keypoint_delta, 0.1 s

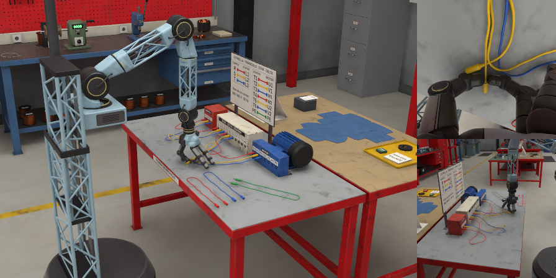R -99 1219 2659, 3 100 -1, 86 -3 -50, 2, tips 0 -15 157, 30 123 158, 0 10 160, -30 123 158. Camera 1222, 0 38 93, 100 0 0

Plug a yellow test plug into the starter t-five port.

R500501499504500498496500502t500508496i500492506m500486492r500493506
